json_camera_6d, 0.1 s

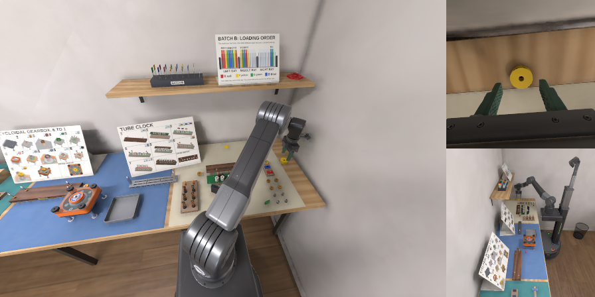R 404 43 955, 0 75 66, 14 65 -74, 60. Base. Head -9 41. Camera 723, 0 -75 -66
{"arm": {"position": [0.404, 0.043, 0.955], "rotation": [0.990, -0.091, 0.108, 0.141, 0.655, -0.743], "gripper": 0.060}, "base": [0.000, 0.000, 0.000], "head": [-0.149, 0.722]}

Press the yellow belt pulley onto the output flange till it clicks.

{"arm": {"position": [0.403, 0.048, 0.958], "rotation": [0.990, -0.091, 0.110, 0.142, 0.654, -0.743], "gripper": 0.060}, "base": [0.000, 0.000, 0.000], "head": [-0.149, 0.722]}
